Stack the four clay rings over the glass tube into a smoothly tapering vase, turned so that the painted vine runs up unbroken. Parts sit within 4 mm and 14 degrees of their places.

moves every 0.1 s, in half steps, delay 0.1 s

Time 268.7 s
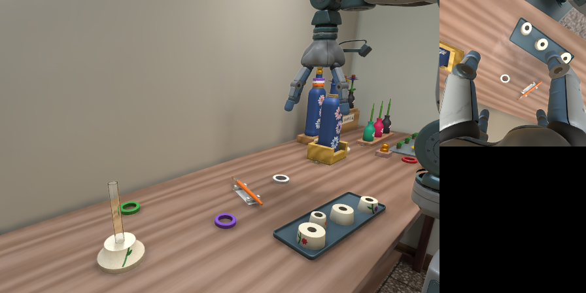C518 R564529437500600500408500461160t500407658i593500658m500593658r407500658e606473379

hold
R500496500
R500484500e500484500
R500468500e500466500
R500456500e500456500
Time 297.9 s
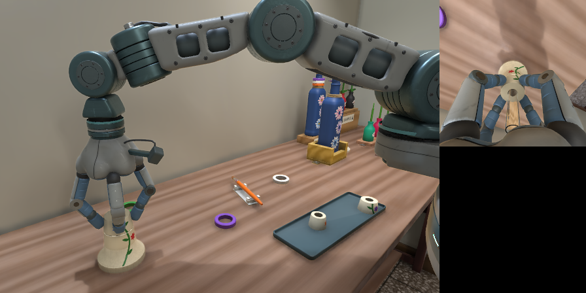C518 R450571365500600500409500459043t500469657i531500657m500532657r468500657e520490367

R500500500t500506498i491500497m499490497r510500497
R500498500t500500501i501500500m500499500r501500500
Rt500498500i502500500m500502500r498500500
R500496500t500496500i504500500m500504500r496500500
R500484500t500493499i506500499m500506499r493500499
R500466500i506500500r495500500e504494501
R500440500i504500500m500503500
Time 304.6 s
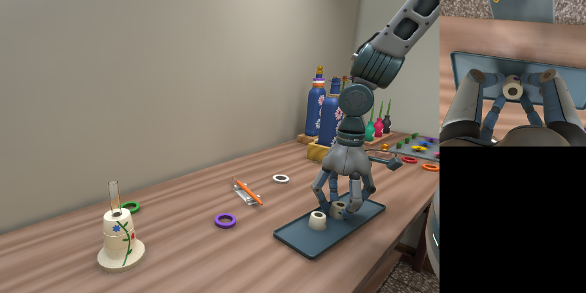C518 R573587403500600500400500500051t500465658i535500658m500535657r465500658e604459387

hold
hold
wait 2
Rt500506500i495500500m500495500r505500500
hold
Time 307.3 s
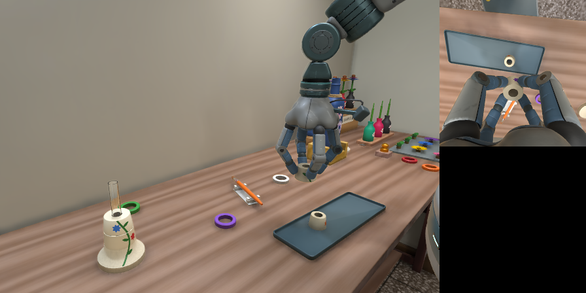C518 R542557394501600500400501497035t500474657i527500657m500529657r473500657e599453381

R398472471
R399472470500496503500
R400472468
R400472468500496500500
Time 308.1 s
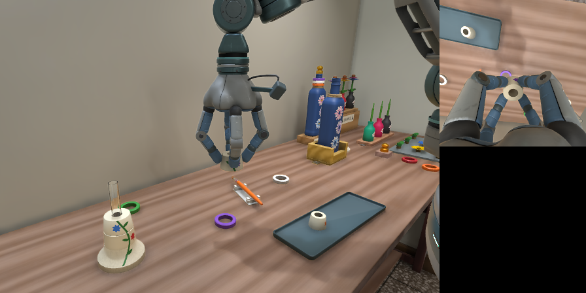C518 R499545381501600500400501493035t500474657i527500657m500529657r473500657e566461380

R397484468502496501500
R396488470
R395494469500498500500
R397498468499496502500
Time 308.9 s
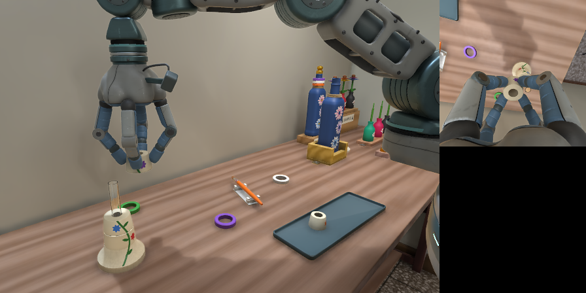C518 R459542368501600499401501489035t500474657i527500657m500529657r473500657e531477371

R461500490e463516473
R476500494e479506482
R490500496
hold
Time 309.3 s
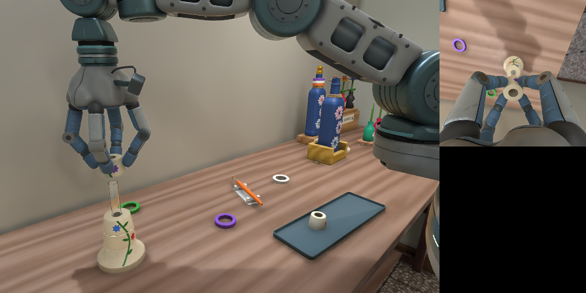C518 R449543365501600500401501489035t500474657i527500657m500529657r473500657e521481366

hold
hold
hold
hold
hold
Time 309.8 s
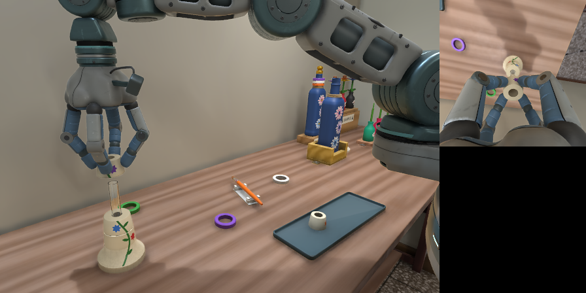C518 R449543366500600500401500489035t500474657i527500657m500529657r473500657e521481366

R503510500500496500500
R504522501500492500500
R503524500
R502522501
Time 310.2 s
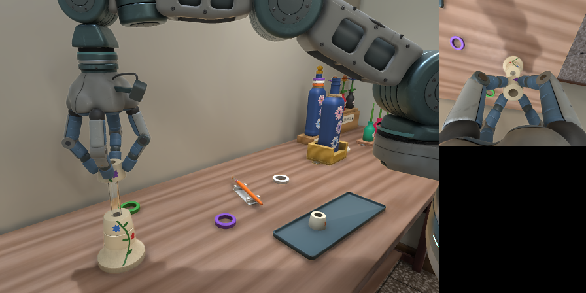C518 R450546366500600500401500486035t500474657i527500657m500529657r473500657e522482366

R501522498
R500528500
R502542501
R500554500
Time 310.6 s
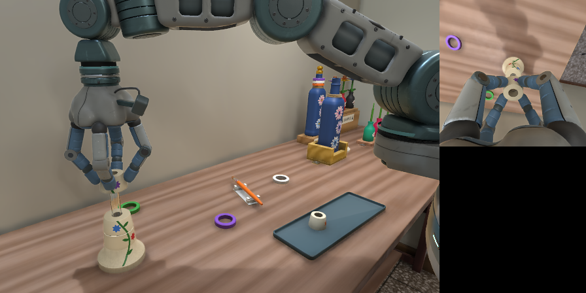C518 R450553366500600500401500486035t500474657i527500657m500529657r473500657e522483366

R500554500
R500548500
R500532500
R502520501
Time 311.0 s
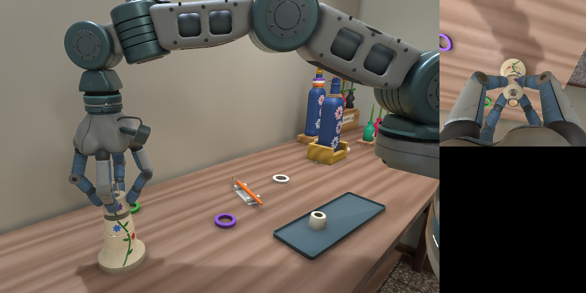C518 R450563365501600500401501486035t500474657i527500657m500529657r473500657e521487367

R500510500
hold
hold
R500500500t500508497i487500494m500486494r514500494
R502498501t500503499i495500498m500495498r505500498
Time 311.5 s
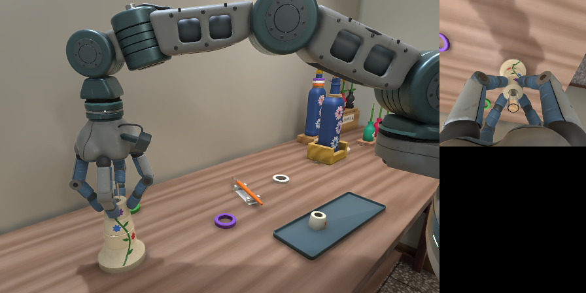C518 R450564365500600500401500486036t500474657i527500657m500529657r472500657e521487367

Rt500499500i501500500m500501500r499500500
R500496500t500497500i503500500m500503500r497500500
R500482500t500495500i505500500m500505500r495500500
R500466500t500493500i506500500m500506500r494500500
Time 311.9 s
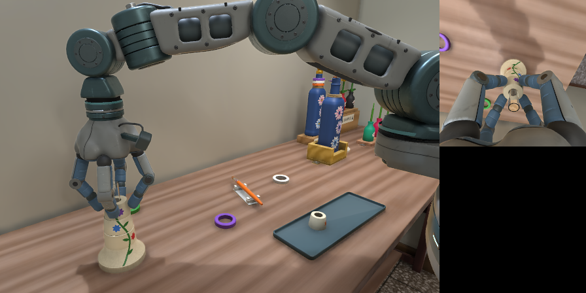C518 R450562366500600500401500486042t500470657i531500657m500532657r469500658e521486367

R504442501m500503500
R511424502r498500500e516474503
R537422509
R568434517
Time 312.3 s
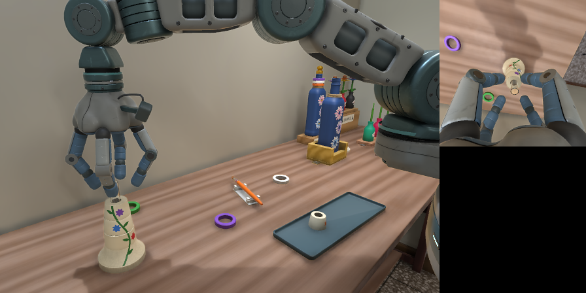C518 R453548366500600500401500486051t500465657i535500657m500535657r465500658e526480368

R592458525
R605480526
R609498527
R611506525
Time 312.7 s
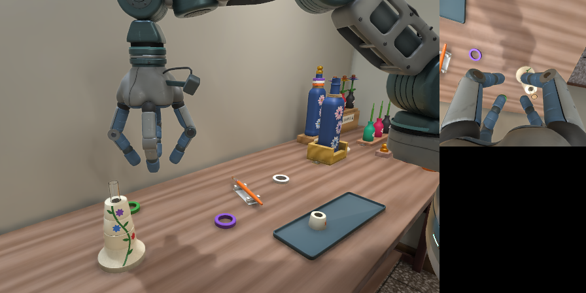C518 R474543372500600500401500486051t500465657i535500657m500535657r465500658e546467374

R608516526
R608522526
R605530526
R605534526
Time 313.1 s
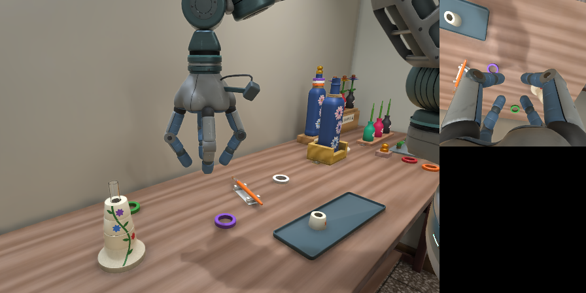C518 R497547377500600500401500486051t500465657i535500657m500535657r465500658e565459378

R604540525
R601544525e573490508
R598546525
R599544523
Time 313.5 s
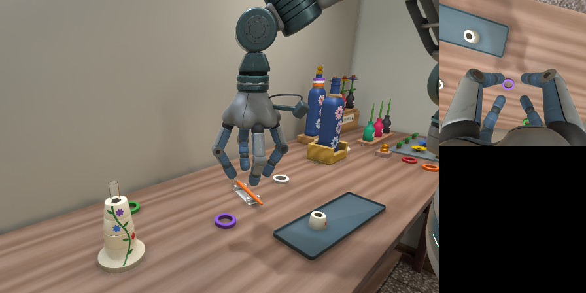C518 R518557382500600500401500486051t500465657i535500657m500535657r465500658e581456380

R599546523
R598546525
R598546525
R592544522
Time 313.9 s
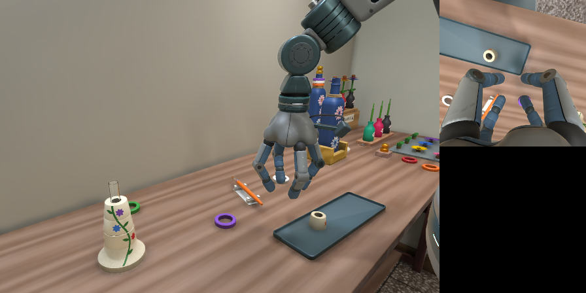C518 R539567388500600500401500485051t500465657i535500657m500535657r465500658e593453381

R580540517
R566534516
R548524513
R530514508
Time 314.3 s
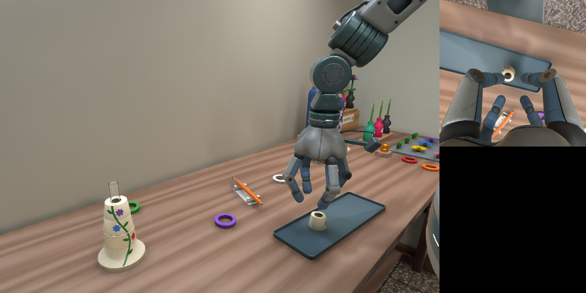C518 R554574391500600500401500485051t500465657i535500657m500535657r465500658e599453382

R514506505
hold
R500500500
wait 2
R500516500t500501500i498500499m500498500r503500499
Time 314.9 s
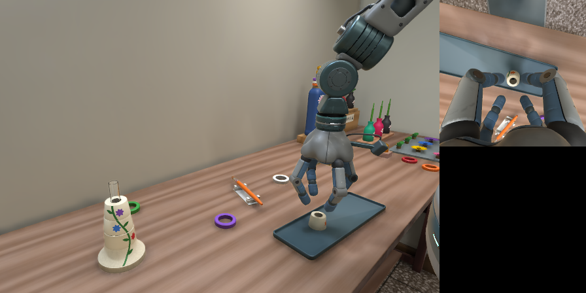C518 R556575391500600500401500485051t500465657i535500657m500535657r465500658e599453382

R499534502t500505499i491500498m500492498r509500498
R499544502t500501499i497500499m500498499r503500499
R498544499t500505499i492500498m500492498r508500498
R500540500t500500501i499500500m500499500r501500500e479526503
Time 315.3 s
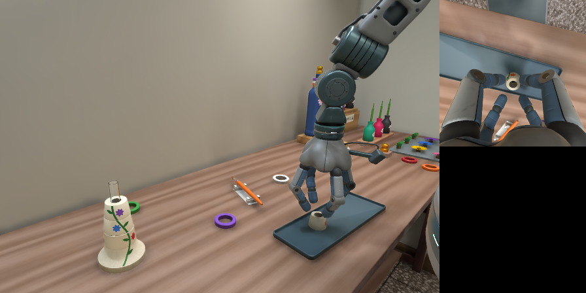C518 R555582392500600500401500485044t500468656i530500656m500531656r470500656e593457383

R500530500t500505499i493500498m500493498r507500498e485520502
R500516500t500498501i503500502m500503502r496500502
Rt500499501i505500502m500504502r495500502
Ri505500502
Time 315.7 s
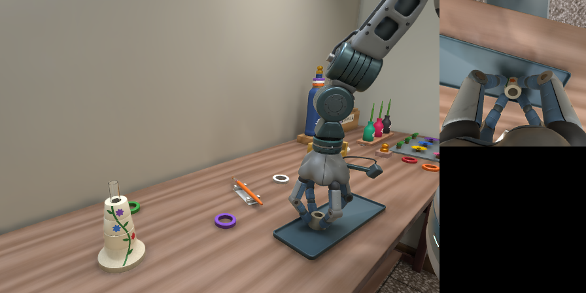C518 R555587392500600500401500485040t500470657i528500656m500528656r472500656e590459384

hold
hold
Rt500505500i495500500m500495500r505500500
Rm500495500
Rt500505500i495500500m500495500r505500500
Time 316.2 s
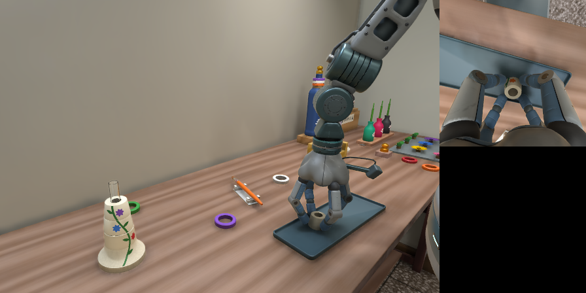C518 R555587392500600500401500485042t500470658i530500657m500530657r470500658e590459384

Rt500505500i495500500m500495500r505500500
Rt500505500i495500500m500495500r505500500
Rt500501500i499500500m500499500r501500500
Rt500505498i493500497m500493497r508500497
Rt500509495i486500493m500486493r514500493
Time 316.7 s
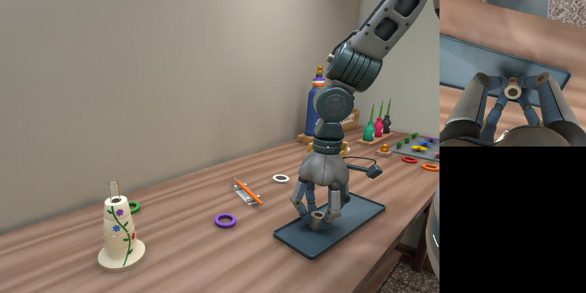C518 R555587392500600500401500485031t500475658i525500658m500526658r475500658e590459384

R500498500t500512494i481500491m500481491r519500491
R500482500r518500491
R500464500
R497436500500502500500
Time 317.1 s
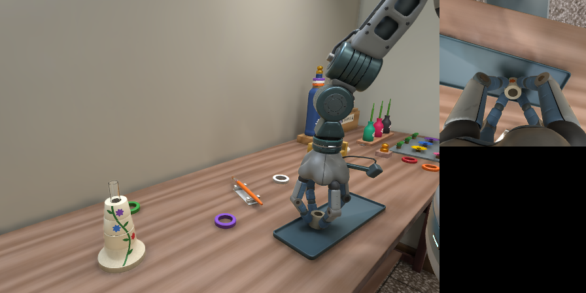C518 R555585392500600500401500485029t500477657i524500657m500524657r476500657e593457383

R490416496500508500500
R465412491500520500500
R438418486500530500500
R417434480500536500500
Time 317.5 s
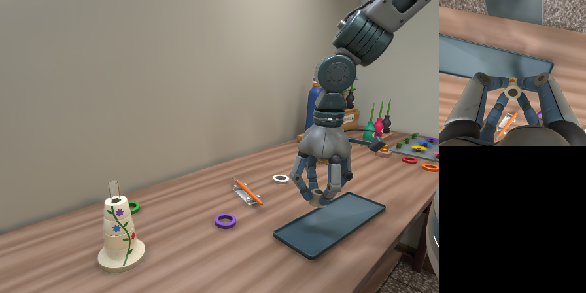C518 R552570391500600500400500492029t500477657i524500657m500524657r476500657e600452381

R404448476500540500500
R399458475498540499500
R398462474498540499500
R399464475500540500500
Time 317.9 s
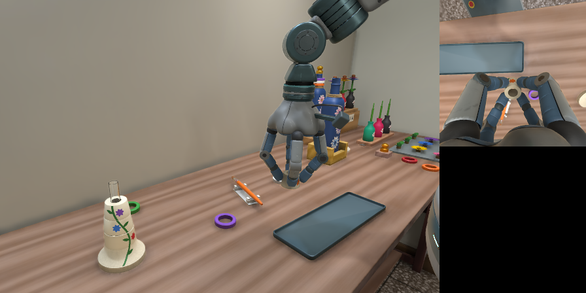C518 R533558386500600500402500520028t500477657i524500657m500524657r476500657e593452381

R399466475502540501500e434526493
R399466475502538501500e432524493
R399466475499538502500e427522495
R395466474499540502500e423526494
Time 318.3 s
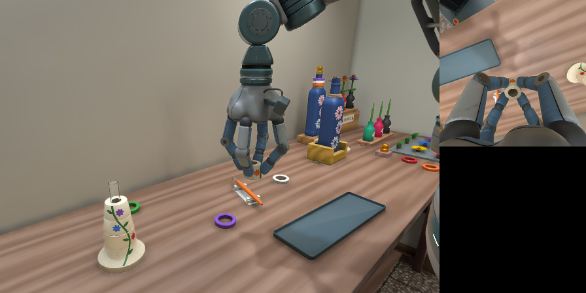C518 R513550381501600500412500548028t500477657i524500657m500524657r476500657e578456380

R396470475502540501500
R398474474502540501500
R395480474502540501500
R395486474500540500500
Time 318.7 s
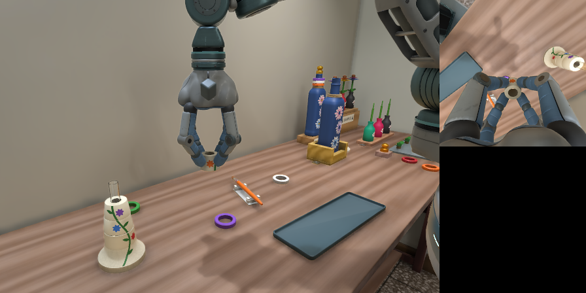C518 R490544375501600500430500571028t500477657i524500657m500524657r476500657e560462378

R395492474499538502500
R395498474500538503500
R396502475502536501500
R408504478502526501500
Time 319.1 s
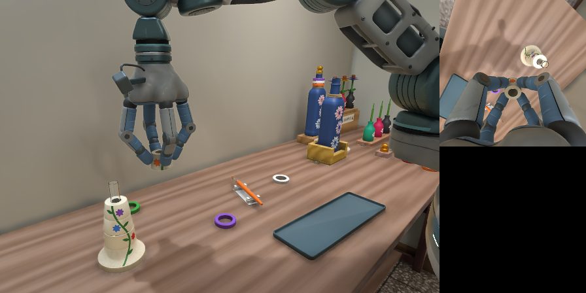C518 R465542369501600500456501590028t500477657i524500657m500524657r476500657e534473371

R424504481500516503500
R447502488500508503500
R464500492
R483500495502500501500
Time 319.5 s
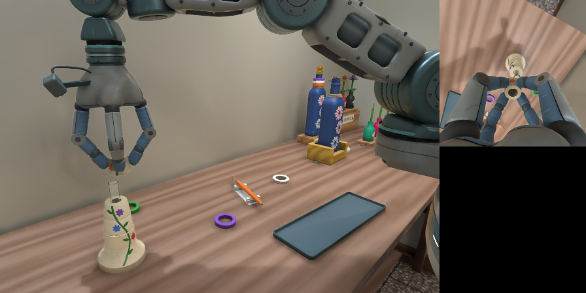C518 R451543366501600500466501594028t500477657i524500657m500524657r476500657e522480366

R494500498
hold
hold
hold
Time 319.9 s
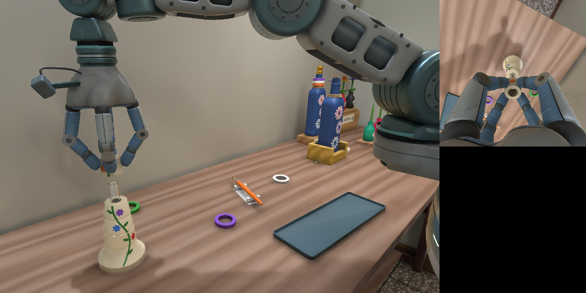C518 R450543365500600500466500594028t500477657i524500657m500524657r476500657e522481365

hold
hold
R502512501500504500500
R503522500500508500500
R503524500500508500500
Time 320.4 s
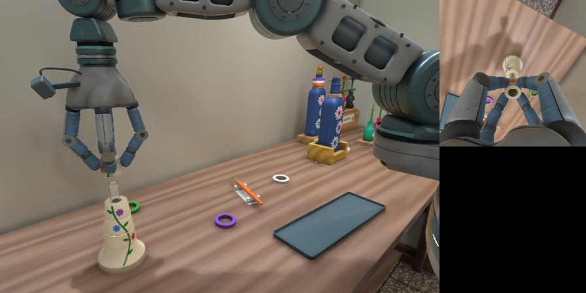C518 R450544365500600500468500595028t500477657i524500657m500524657r476500657e522481366

R501520498
R498522499
R500526500
R502532501e500516506
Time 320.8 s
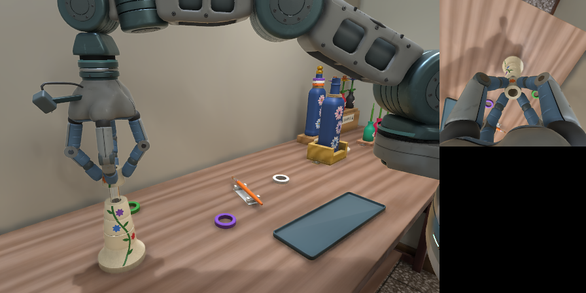C518 R450548365500600500470500595028t500477657i524500657m500524657r476500657e522482366

R502536501
R500532500
R500522500
R500510500
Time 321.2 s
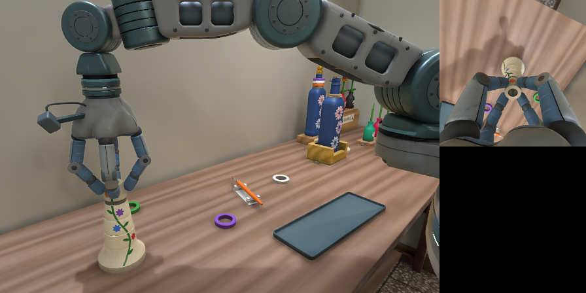C518 R450556365500600500470500595028t500477657i524500657m500524657r476500657e522485367

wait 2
Rt500505498i491500496m500491496r509500496
R500498500t500499500i501500500m500499500r501500500
Rt500498500i502500500m500502500r498500500
R500496500t500496500i504500500m500504500r496500500
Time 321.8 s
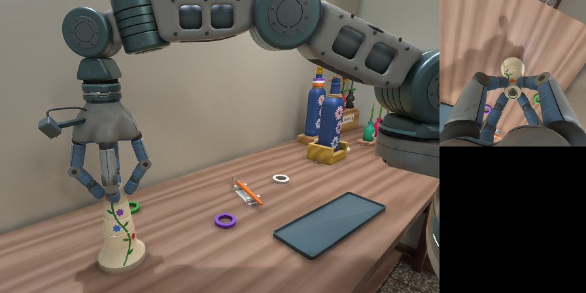C518 R450556365500600500470500595032t500475657i526500658m500526658r475500658e522485367

R500484500t500490500i510500500m500510500r489500500
R500468500t500479500i521500500m500521500r478500500
R500444500i518500500m500518500r482500500
R501426498t500490500
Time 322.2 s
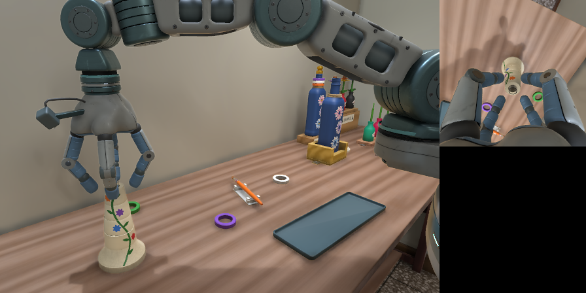C518 R450552365500600500470500595062t500459657i540500658m500540658r460500658e522484366

R507418498t500497500
R515422498e513454488
R531442495e531442492
R543466493e544448501
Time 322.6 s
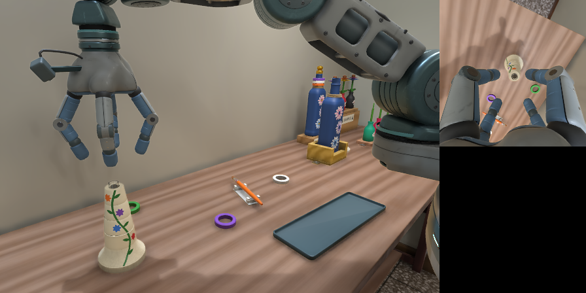C518 R453535365500600500470500595075t500453657i547500658m500547658r453500658e525473365

R542486494e540462506
R530496497
R514502496
R506500500
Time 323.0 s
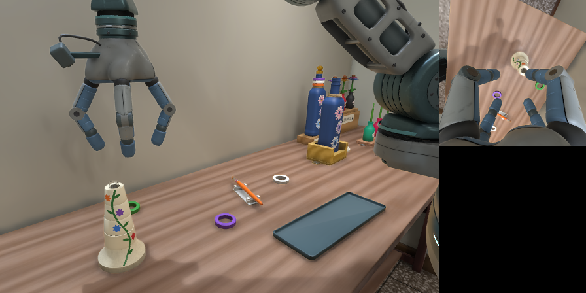C518 R459533364500600500470500595075t500453657i547500658m500547658r453500658e532468366

hold
R500500500
hold
hold
hold
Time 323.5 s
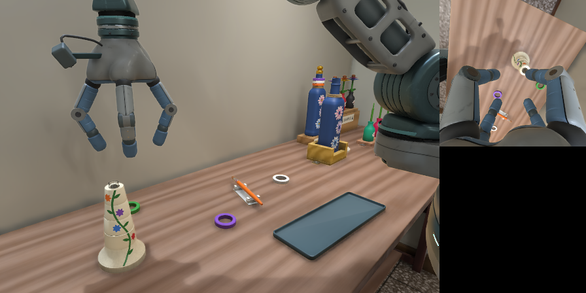C518 R460533364500600500470500595075t500453657i547500658m500547658r453500658e532468366

hold
hold
hold
hold
